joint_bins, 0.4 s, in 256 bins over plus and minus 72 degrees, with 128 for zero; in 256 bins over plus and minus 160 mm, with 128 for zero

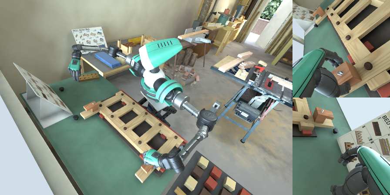R joints 112 68 -85 83 117 -76 -44, 566 -329 157, 1 0 -100, 51 86 1, 55, tips 15 12 124, 24 81 125, 6 81 125, -10 40 66, -21 39 59. L joints 49 100 -38 86 135 -87 -89, 404 498 95, 1 1 -100, -23 97 1, 41, tips 15 -20 124, 24 -75 126, 6 -75 125, -10 -43 56, -22 -42 50. Torso joints 162. Base. Camera 716 705 849, -50 -58 -65, -83 53 16

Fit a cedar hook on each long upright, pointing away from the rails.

125 116 119 103 122 144 135 107 128 130 128 128 127 128 128 128 128 128 129 128 128 127 128 129 129 129 128 128 127 129 137 128 135 128 128 123 128 128 122 128 128 129 129 128 128 128 127 128 128 128
